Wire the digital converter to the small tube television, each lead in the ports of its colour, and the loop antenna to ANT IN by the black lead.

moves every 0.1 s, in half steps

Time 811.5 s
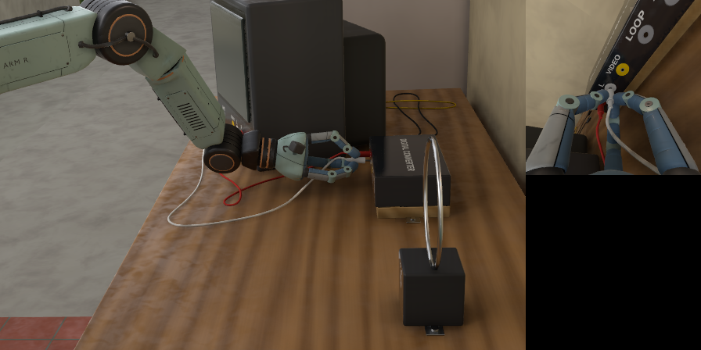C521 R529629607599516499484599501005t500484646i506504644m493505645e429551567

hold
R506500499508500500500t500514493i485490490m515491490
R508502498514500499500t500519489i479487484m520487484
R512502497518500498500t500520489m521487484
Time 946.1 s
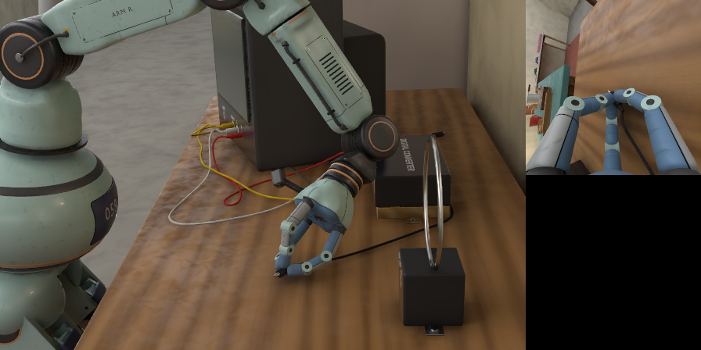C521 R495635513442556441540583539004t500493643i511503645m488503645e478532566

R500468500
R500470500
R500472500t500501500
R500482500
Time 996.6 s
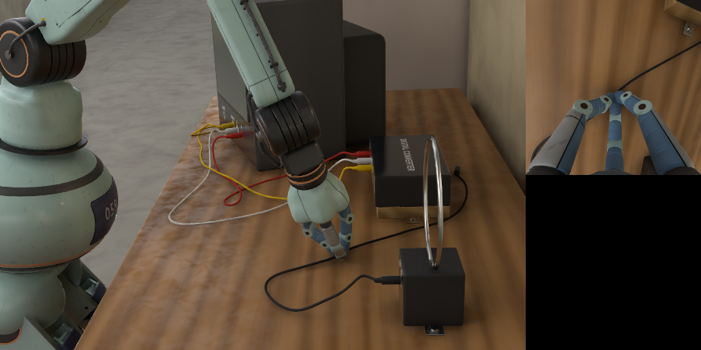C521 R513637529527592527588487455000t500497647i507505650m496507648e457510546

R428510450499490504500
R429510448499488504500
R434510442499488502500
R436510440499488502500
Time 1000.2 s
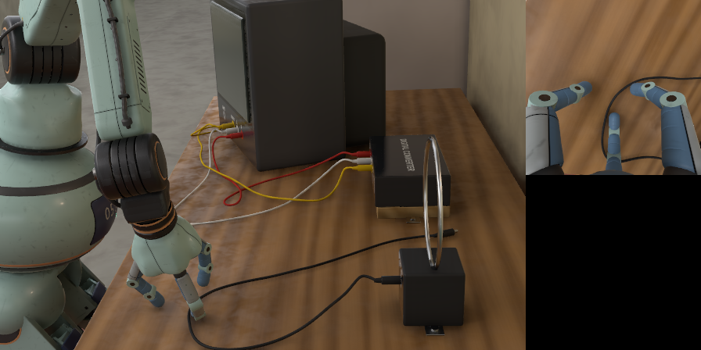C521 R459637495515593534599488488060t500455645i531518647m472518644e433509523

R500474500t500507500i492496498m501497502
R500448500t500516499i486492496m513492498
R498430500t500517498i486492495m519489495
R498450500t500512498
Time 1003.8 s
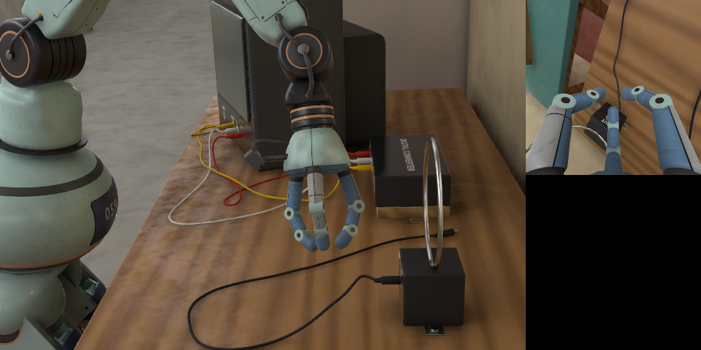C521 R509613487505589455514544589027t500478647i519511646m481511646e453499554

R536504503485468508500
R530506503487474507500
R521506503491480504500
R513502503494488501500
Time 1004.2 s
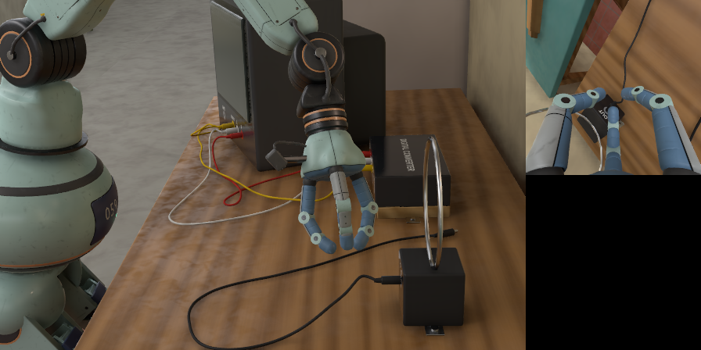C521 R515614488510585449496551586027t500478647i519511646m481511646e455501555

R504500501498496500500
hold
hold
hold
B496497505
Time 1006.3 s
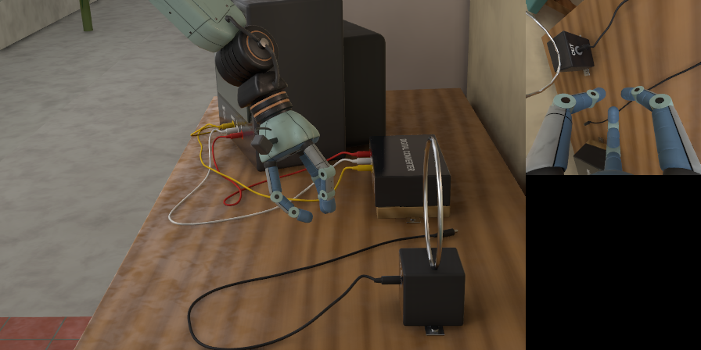C521 R507614518539585465445552566027t500478647i519511646m481511646e419501537

B477480537
B484486527
B490492516
hold
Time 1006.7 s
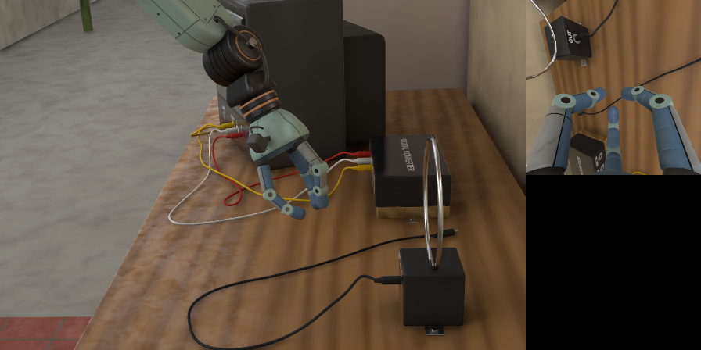C521 R505614521542585469440552561027t500478647i519511646m481511646e415501532

hold
hold
hold
hold
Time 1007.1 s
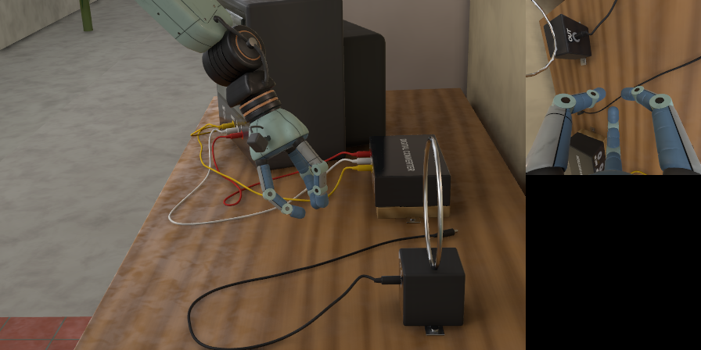C521 R505614522542585469440552561027t500478647i519511646m481511646e415501533

hold
hold
R513504505498490499500
R528510510498478499500
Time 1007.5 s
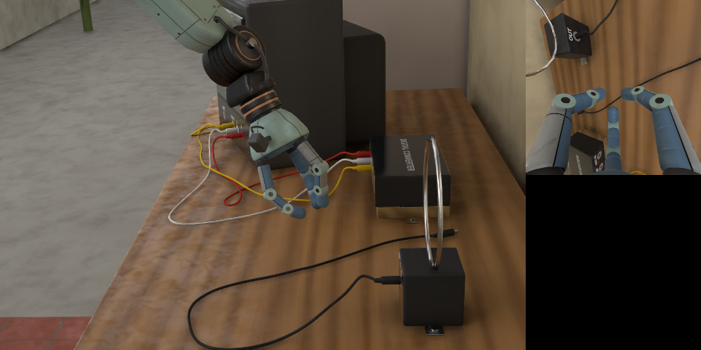C521 R506614522543585469438552559027t500478647i519511646m481511646e415502532

R542514515498470499500
R549518519498464495500
R552518521499462493500
R551518520500462491500
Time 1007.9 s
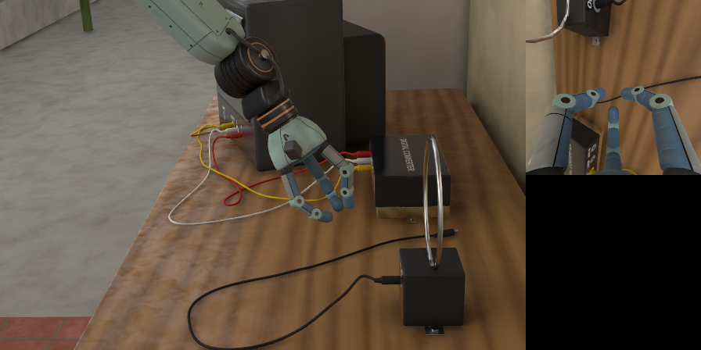C521 R516618526551583480427555541027t500478647i519511646m481511646e420507531

R552516518499462488500
R549516519499462488500
R547518518498462486500
R549518519499464484500
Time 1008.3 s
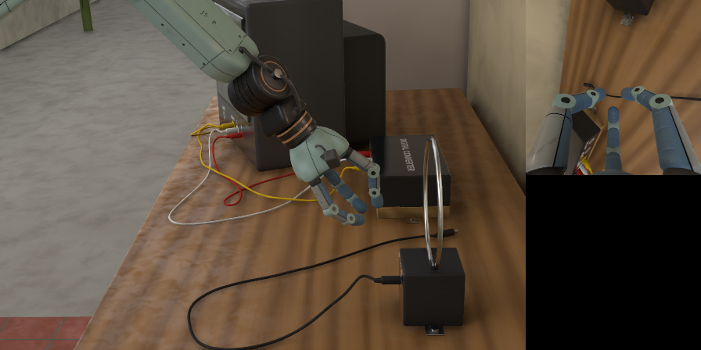C521 R527621531562578495424562519027t500478647i519511646m481511646e424513529

R545518517499466484500
R545518517499464481500
R544518516498464478500
R542518515498468478500
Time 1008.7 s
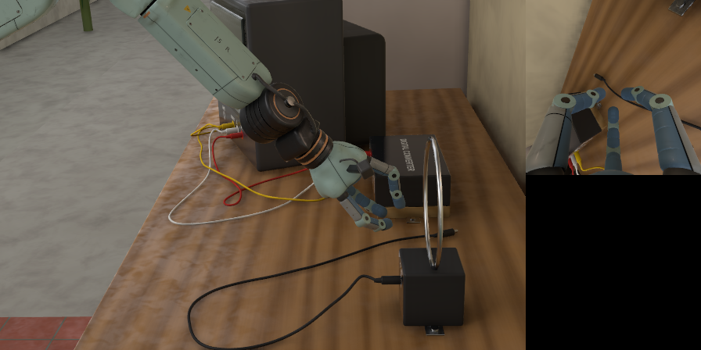C521 R537625536571570512430571499027t500478647i519511646m481511646e429521526

R536520512498470478500
R532522512499468477500
R527518509498474478500
R520514506497482485500
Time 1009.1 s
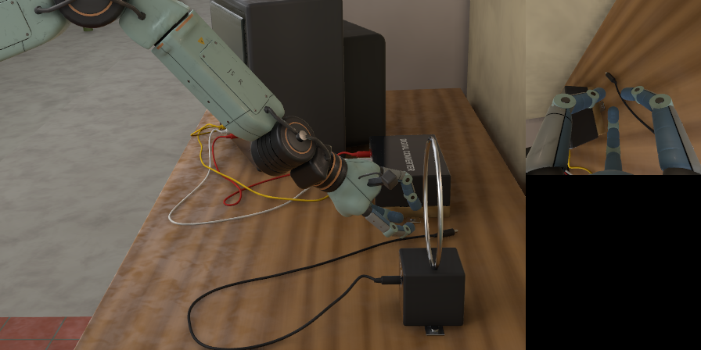C521 R543629538576560525442580485027t500478647i519511646m481511646e434531523

R509508505497490492500
hold
hold
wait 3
R502500501
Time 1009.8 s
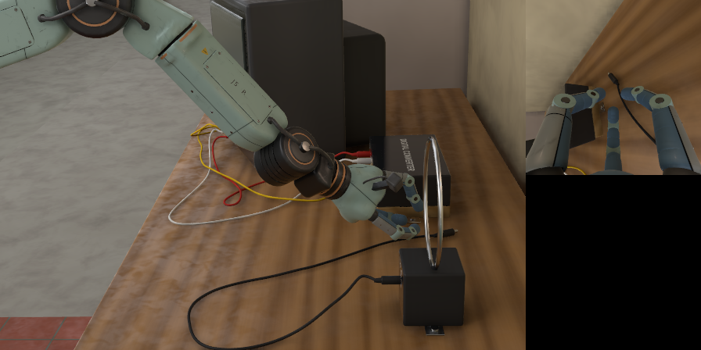C521 R545630539577556529447583480027t500478647i519511646m481511646e435533522

hold
hold
hold
R523504508
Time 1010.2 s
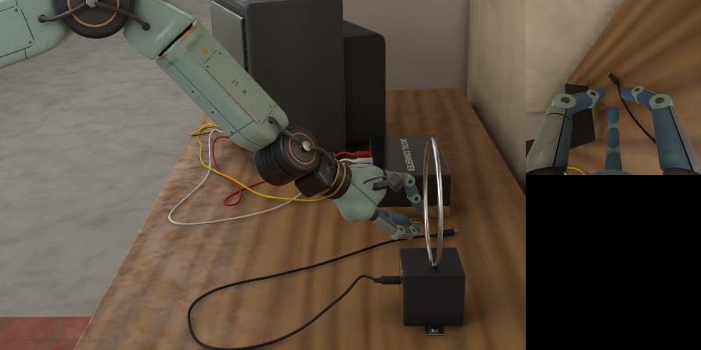C521 R546630539577556529447583480027t500478647i519511646m481511646e435533522

R547506513501502498500
R560510515
R561510514499504497500
R543514509
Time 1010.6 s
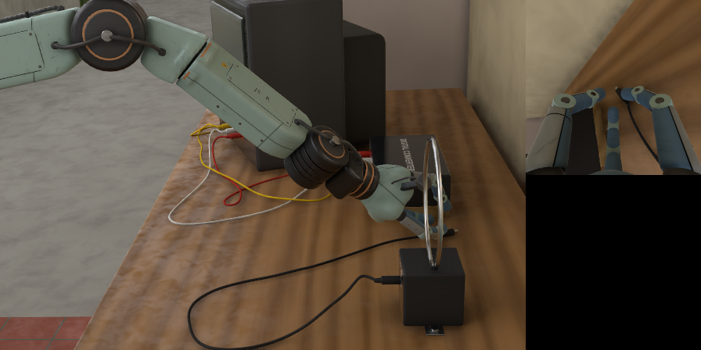C521 R558632543578556528448583481027t500478647i519511646m481511646e438545523

R522520505
R508522502
R504520502500500500500
R502514501
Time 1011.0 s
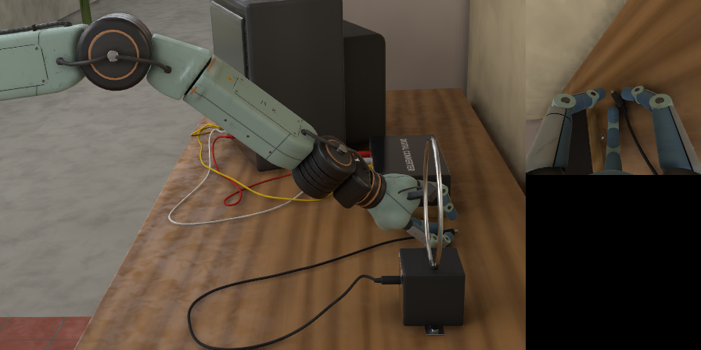C521 R560636543578556528448583481027t500478647i519510646m481510646e438552523

hold
hold
R500506500
R498510499m500502501
Rt500511500i490496501m510496501
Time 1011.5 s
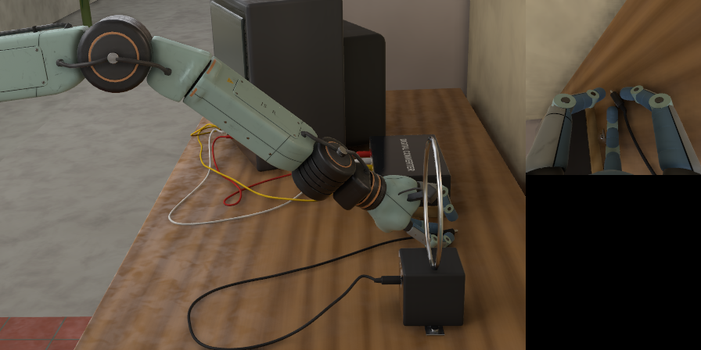C521 R559637543579555528448583481026t500478647i519509646m481509646e439553523

R500508500t500508500i494499501m506499501
Rt500505498i494499498m506499498
Rt500508496i489496495m511496495
Rt500510496i488495494m512495494
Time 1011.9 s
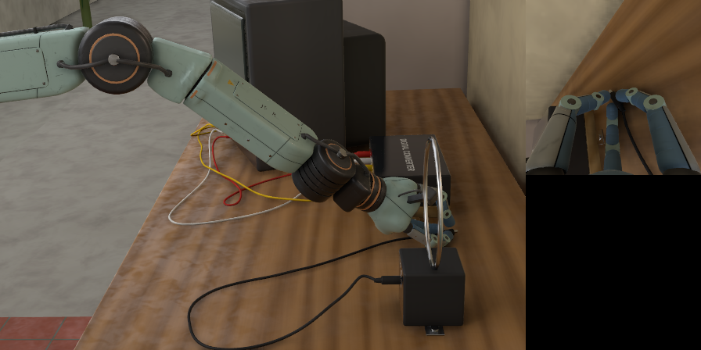C521 R559638543578555528448583481010t500487645i512505645m488505645e439553523

hold
Rt500504499
Rm511497495
R500498500
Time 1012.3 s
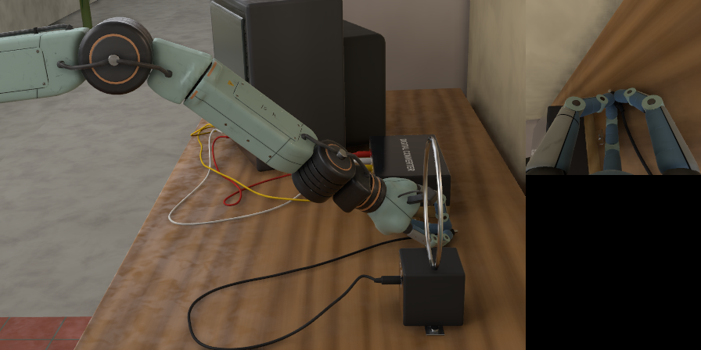C521 R559638543578556528448583481004t500493644i511503645m489503645e439553523

R500492500
R500486500
R500480500
R500474500
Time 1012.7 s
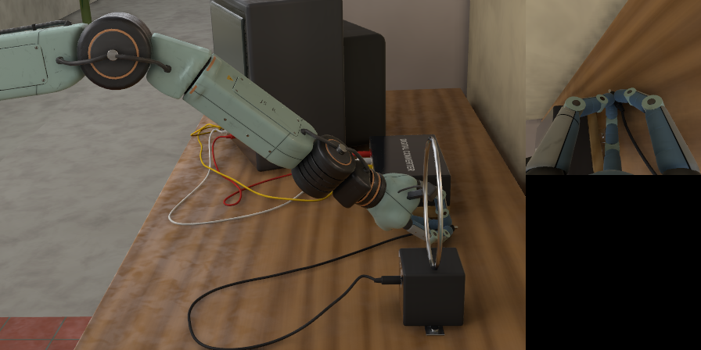C521 R559635543578556528448583481004t500493644i511504645m489503645e438551523

R500468500
R500468500
R500468500
R500478500
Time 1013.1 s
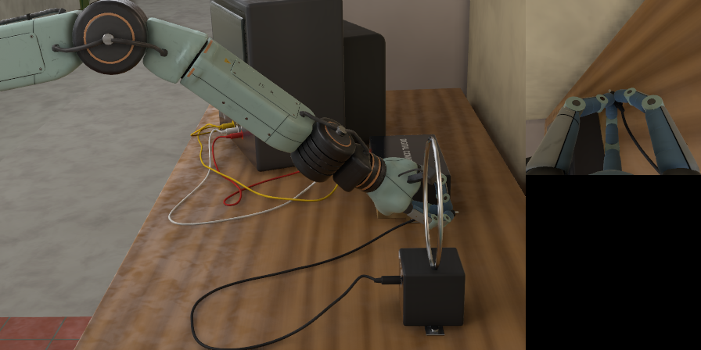C521 R559629543578556528448583481004t500493644i511504645m489503645e438546523

R500488500
hold
hold
Ri489498495m511498495
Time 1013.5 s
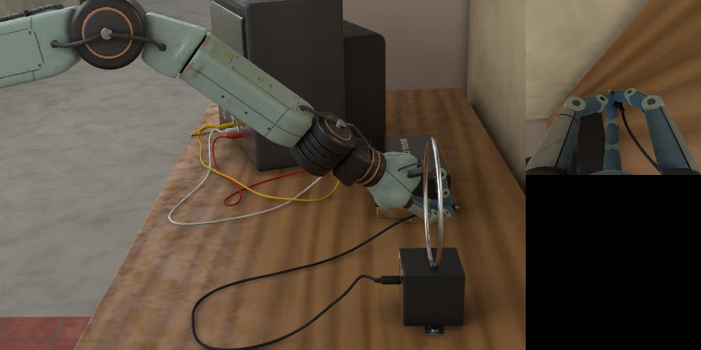C521 R559627543578556528448583481004t500493644i511504645m489503645e437544523

R492492503500498500500
R479474509501492503500
R458460516501486503500
R432460523501478503500
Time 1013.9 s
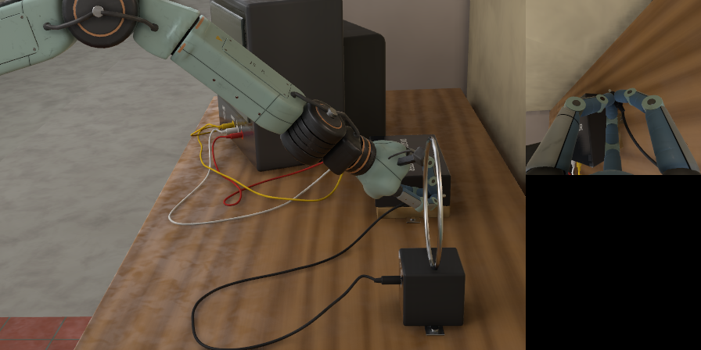C521 R553621546576556534448583477004t500494644i511504645m489503645e436537523

R416462526502474501500
R410464525502474501500
R409468527501474498500
R413472533500474496500
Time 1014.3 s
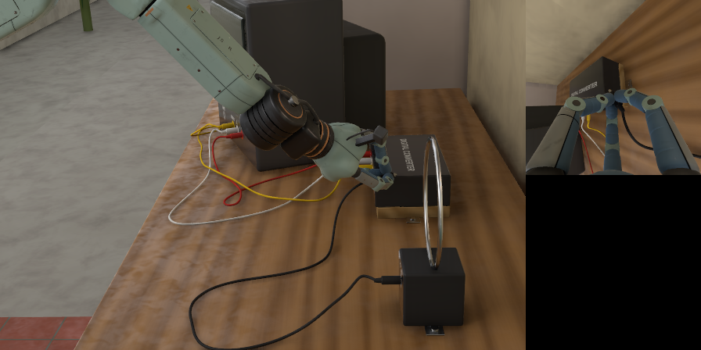C521 R536614551570555546453583470004t500494644i511504645m489503645e429520523

R438484537501478494500
R472502540502486496500
R495512531503492499500
R503508515503496499500
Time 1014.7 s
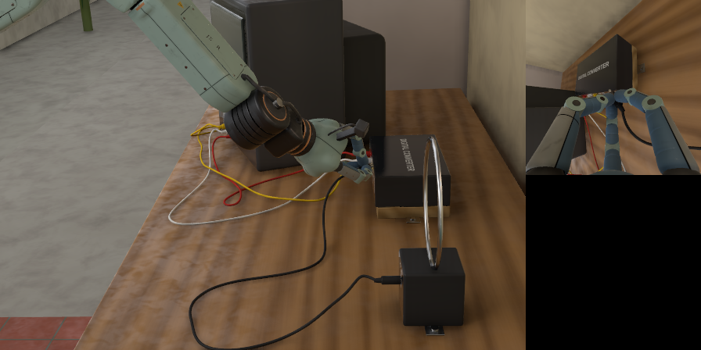C521 R528614559566553554460585466004t500494644i511504645m489503645e427516525

hold
hold
R511502508
R524506519
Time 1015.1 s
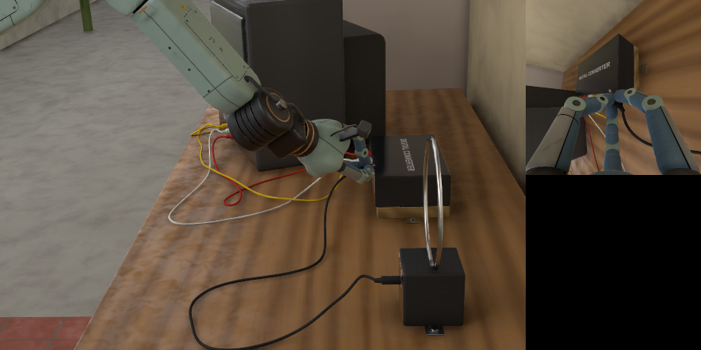C521 R530614560566552555460585466004t500494644i511504645m489503645e428518525

R528508524499502502500
R526508520
R519508515
R513510509
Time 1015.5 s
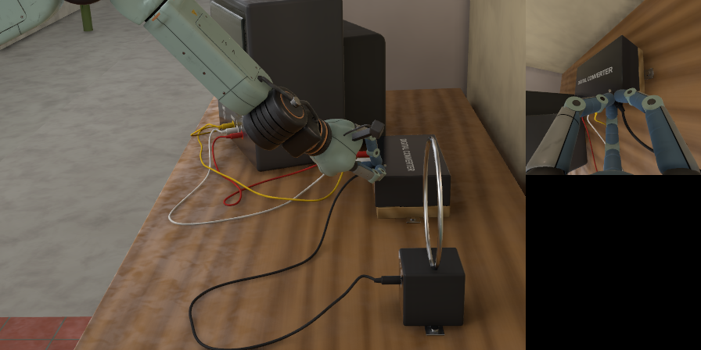C521 R534616564566553554459585466004t500494644i511504645m489503645e430522527

R506510505
R501508503
R498506499502500496500
R498508499505500494500
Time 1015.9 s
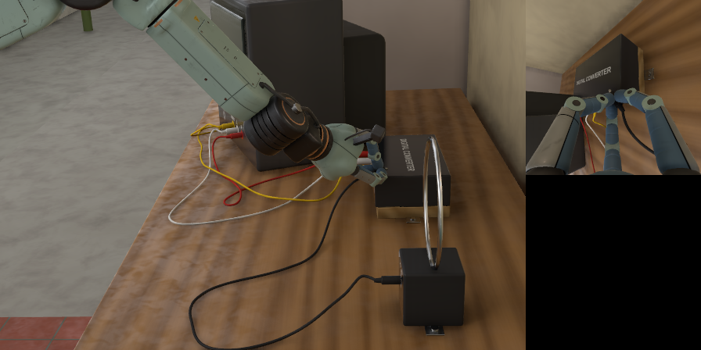C521 R535618565566551554460586467004t500494644i511504645m489503645e431524528

R498510499509498491500
R498510499512498486500
R499512497513498484500i489499496
R499514497513498484500t500503498i489500496m511499495
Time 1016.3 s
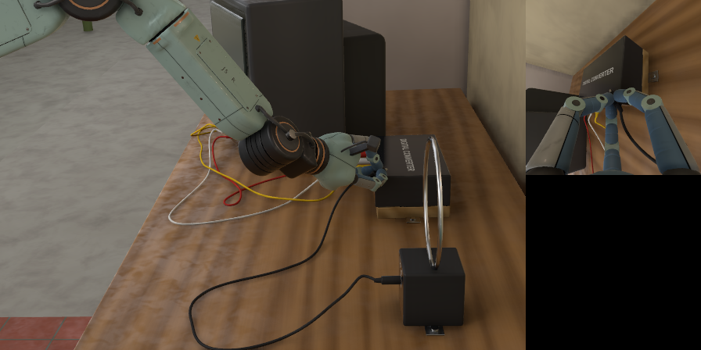C521 R535618565570539559470592475004t500493644i511502645m489502645e432528526

R497514496513500484500
R499514497512500486500t500503498i493500497m508499496
R498514499509498491500t500501499i497500499m503500499
R498514499505498496500t500499500i501501500m499502500
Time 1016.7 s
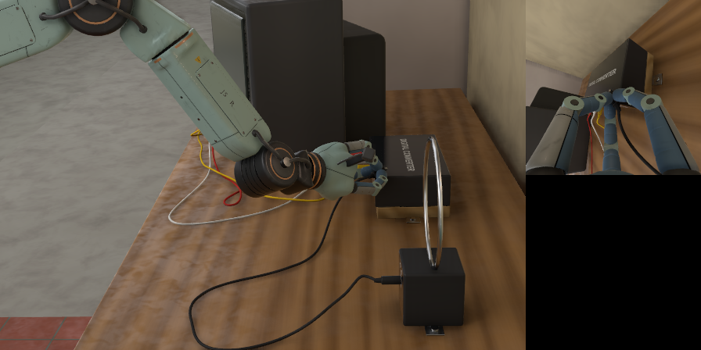C521 R534619564573528563479596482006t500490645i512501645m488500645e434533525

R498514499t500498500i503503501m497503501
R500514500i502504500m498504500
R500512500t500501499
Ri500501500
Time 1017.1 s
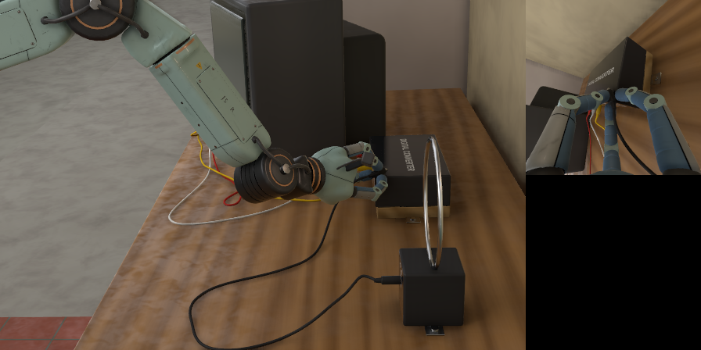C521 R534620564573527563479596482013t500485646i514504645m486503645e435535525

R500508500t500504498
Rt500505497
Rt500506497
Rt500507497
Rt500500501i496502501m503502501
Rt500498501
Ri496501501m503501501
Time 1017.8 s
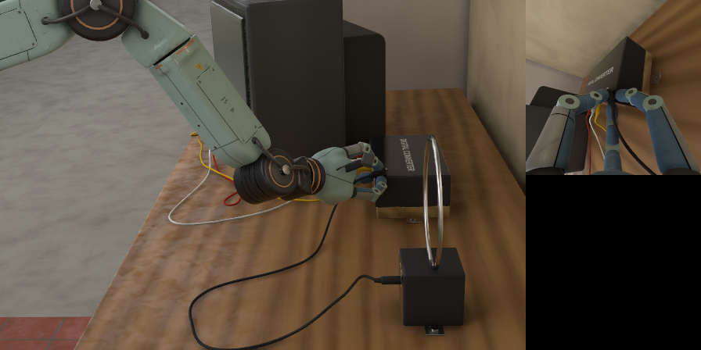C521 R534621564573527563479596482014t500483647i511506646m487506646e435535525

Ri496498501m504499501
Ri496498500m500501500
Ri497498500
Rt500505498i495497497m505498497
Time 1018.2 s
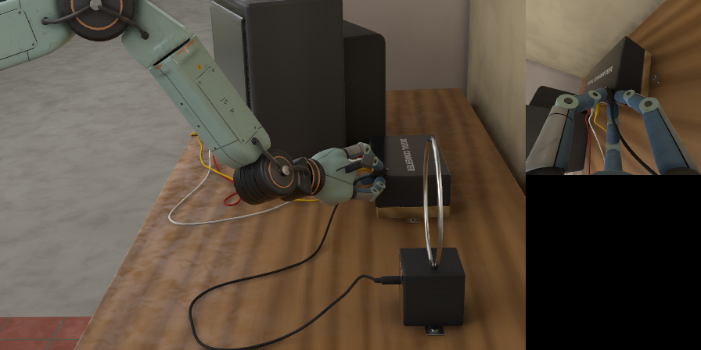C521 R534621564573528563479596482013t500481647i509505647m488506647e435535525

Rt500507497i493496495m508496496
hold
hold
hold
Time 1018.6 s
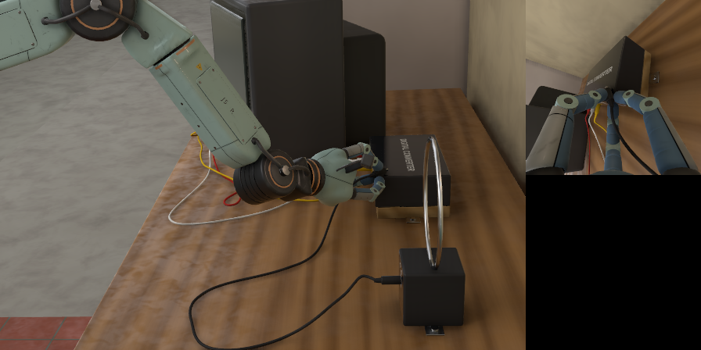C521 R534621564573528563479596482011t500481647i508504646m489506646e435535525

R502500501
R502498501
R502496501
R502494501
R502494501
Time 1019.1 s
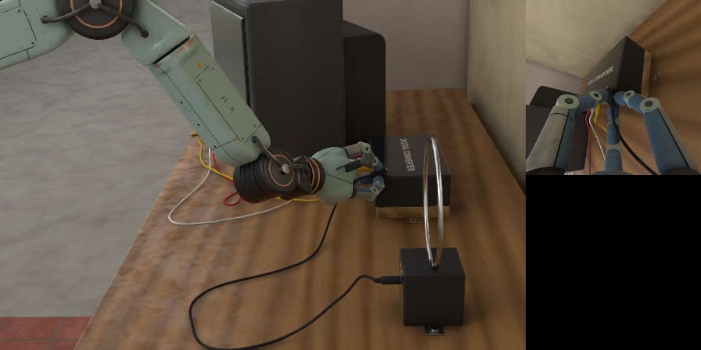C521 R534621564573528563479596482009t500483646i507505646m490506646e435534525

R502494501
R502492501t500506498i494494496m507496496
R502492501t500506497i493493495m508495495
R498492499t500507497i492493495m509495495
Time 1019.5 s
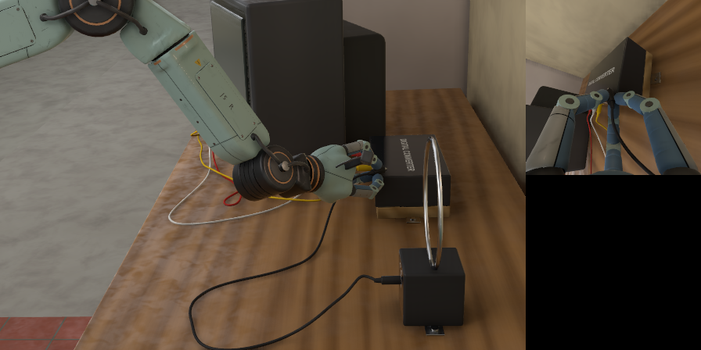C521 R533619564573528563479596482008t500484646i507506646m491506645e434533525

R497490496t500508496i491492494m509494495
R490488493t500509496i490492494m509494495
R487486491t500510496i489492493m510494495
R490488493t500511495i489491492m511494494
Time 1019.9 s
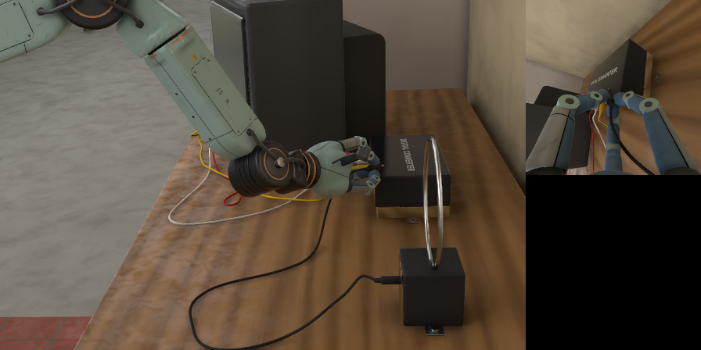C521 R532617562573528563479596482006t500484646i506505645m492504645e433530524

Rt500512494i488491492m512494493
hold
Ri488490492m512493493
R499498497
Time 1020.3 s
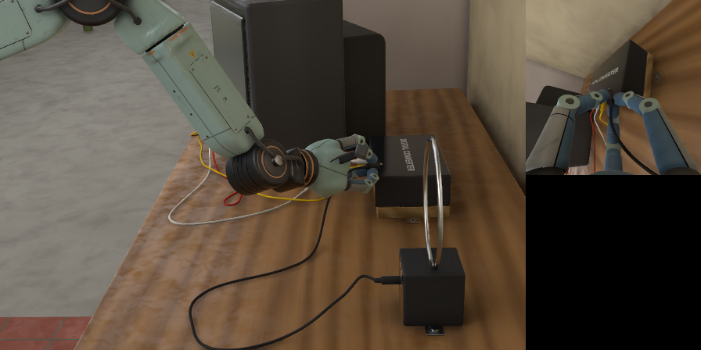C521 R531616562573528563479596482006t500484646i506505645m492505645e433529524

R492490494496498507500
R487480491493494517500
R485480490487492525500
R489488490482490529500
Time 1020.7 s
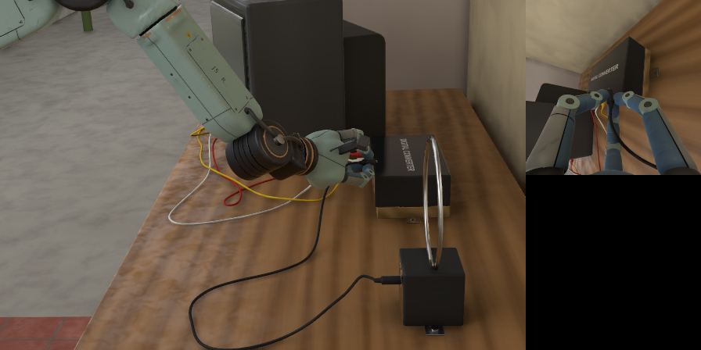C521 R529614561568536563472593478006t500484646i506505645m492504645e430523523

R495490493481492531500
R499490493481494528500
R499490497481496524500t500513494i489489491m511493493
R499492502482496522500
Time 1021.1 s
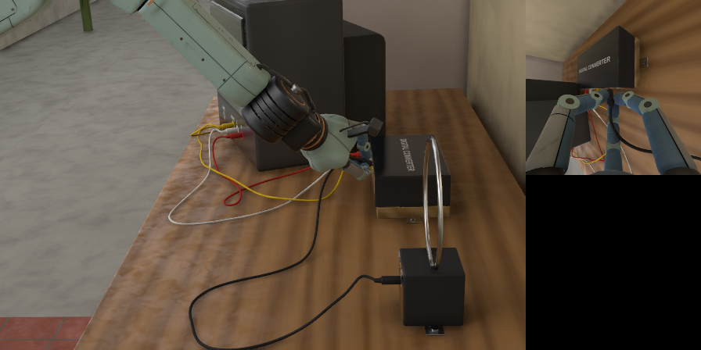C521 R528612559554560560453580462006t500484646i506505645m492504645e428518523

R499494506482498522500
R498498508481500519500
R496500507481502519500
R495502504481506519500
